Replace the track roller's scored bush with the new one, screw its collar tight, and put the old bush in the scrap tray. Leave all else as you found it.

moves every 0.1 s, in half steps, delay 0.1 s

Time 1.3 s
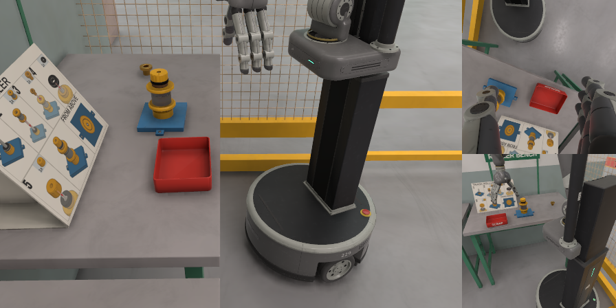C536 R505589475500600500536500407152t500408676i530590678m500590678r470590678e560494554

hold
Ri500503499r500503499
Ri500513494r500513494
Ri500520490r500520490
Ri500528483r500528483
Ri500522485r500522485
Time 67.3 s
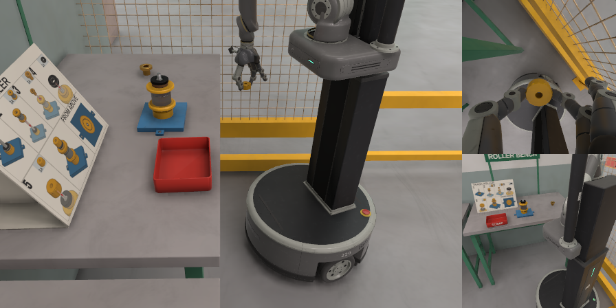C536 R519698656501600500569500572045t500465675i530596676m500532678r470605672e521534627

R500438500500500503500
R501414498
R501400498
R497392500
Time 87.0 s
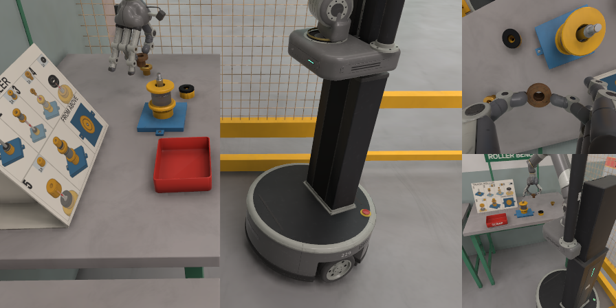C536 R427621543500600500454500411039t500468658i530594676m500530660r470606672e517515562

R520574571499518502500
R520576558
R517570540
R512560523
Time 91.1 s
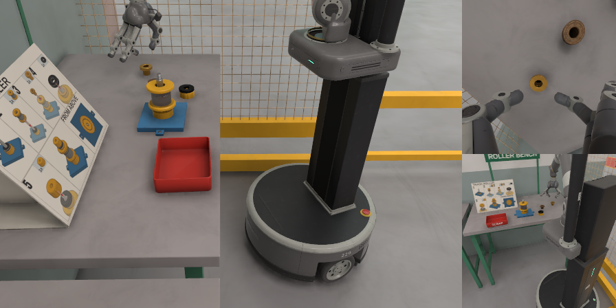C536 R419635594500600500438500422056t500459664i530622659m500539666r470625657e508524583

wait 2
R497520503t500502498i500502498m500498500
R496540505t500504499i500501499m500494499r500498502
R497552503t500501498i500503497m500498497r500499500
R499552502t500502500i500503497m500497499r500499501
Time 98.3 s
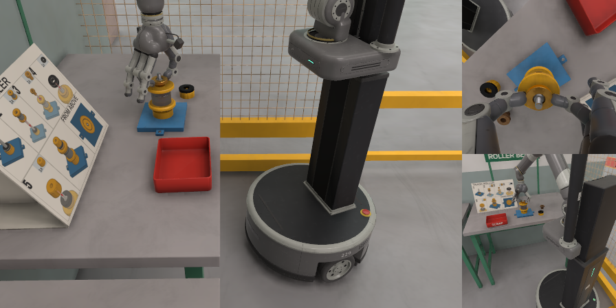C536 R446628511500600500438500422040t500467658i530600674m500531660r470594676e524512550

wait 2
Rt500508497m500487495
Rt500500501m500499500
Rt500498500m500501500
Rt500497500m500502500
Rt500496501m500503501
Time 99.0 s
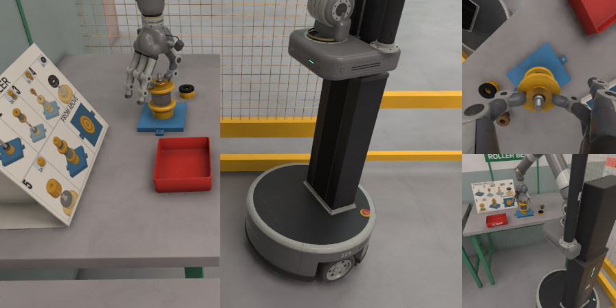C536 R446629511500600500438500422043t500466658i530600674m500532660r470594676e523512549

Ri500502499r500502499
Rm500503502
hold
Rt500497502m500503502
Rm500503502
Rm500503502
R502488501m500503501
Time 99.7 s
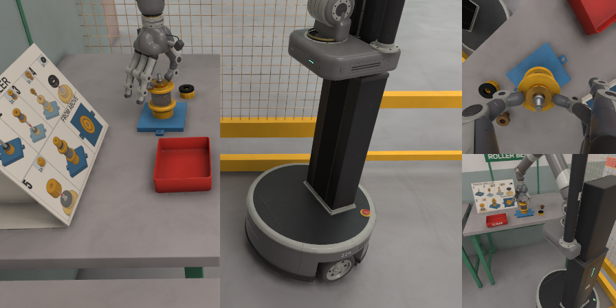C536 R446629511500600500438500422048t500463659i530602674m500534661r470596675e524512549

R502460501m500503501
R500436500t500500499i500508495m500501500r500510495
R500430500t500501499i500513491m500499499r500515492
R500446500t500502499i500517488r500521488
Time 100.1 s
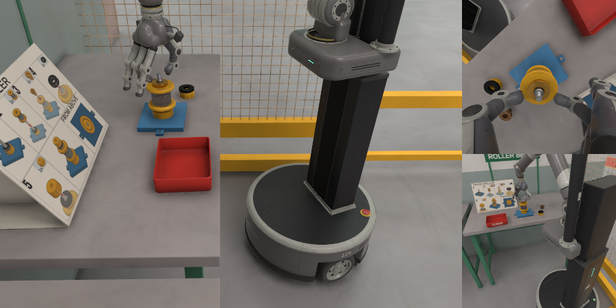C536 R446621511500600500438500422053t500461660i530603673m500537662r470598674e527510551

R500476500i500514490r500518488
Ri500510492r500513491
Ri500506495r500507494
Rr500504496
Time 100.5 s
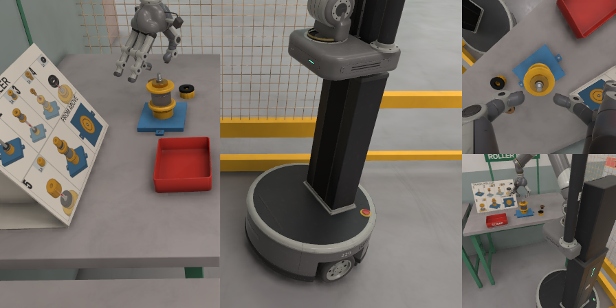C536 R446614511500600500438500422050t500462659i530621660m500536661r470620661e529508551

Ri500502498
hold
Rt500493507m500506507r500501499
Rt500478516m500523516
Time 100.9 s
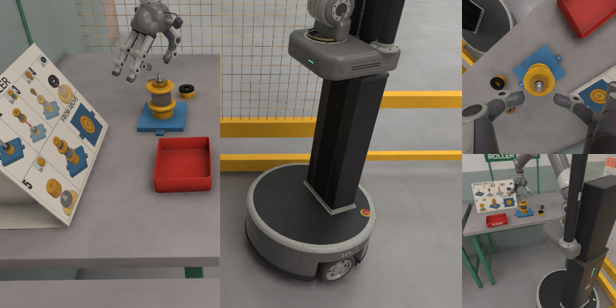C536 R446614511500600500438500422050t500462659i530624657m500536661r470624657e529508551

Rt500460518m500536517
Rt500455510m500541510r500501500
Rt500465502
Rm500519499
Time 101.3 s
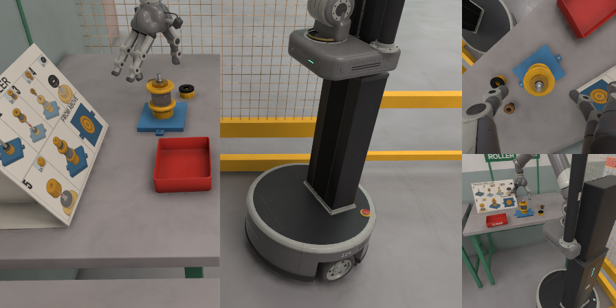C536 R446614511500600500438500422134t500420678i530624657m500578680r470625656e529508551

Rt500492498
hold
R502496501500498500500t500503500m500496500
R519486508500488500500t500511500m500488500
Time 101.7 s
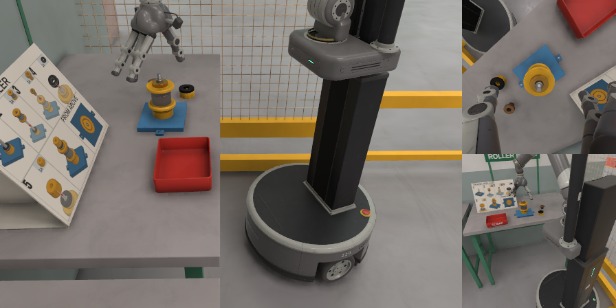C536 R446614511500600500438500422152t500408676i530624657m500591678r470625657e529508551

R540476517500474500500t500512500
R562480535500456500500t500510499m500490499
R572492554500442500500t500508499m500490499
R565508572500436500500t500507500m500489500
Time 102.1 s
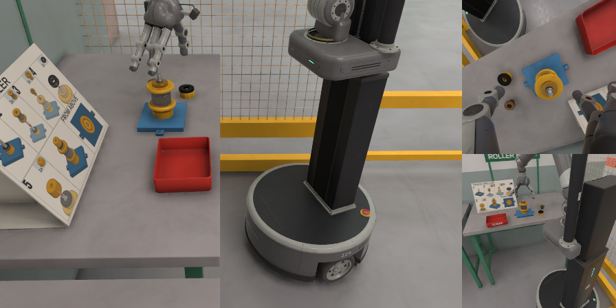C536 R456610517499600500460500408132t500421676i530624657m500576678r470625657e536503556

R551522583501436498500t500506500m500488500
R528538588501436498500t500507500m500488500
R508552587501436498500t500507500m500488500
R494564580501436498500t500508500m500488500
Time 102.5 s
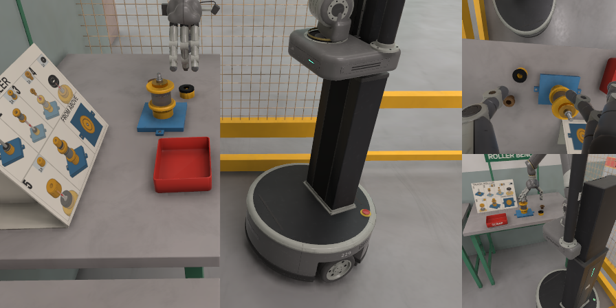C536 R465617535499600500510500400110t500429676i530624657m500562678r470625657e546497564

R484572567501438498500t500508499m500488500
R482582550501438498500t500509500m500488500
R485584534502438501500t500509500m500495500
R492570519502450501500t500509500m500495500
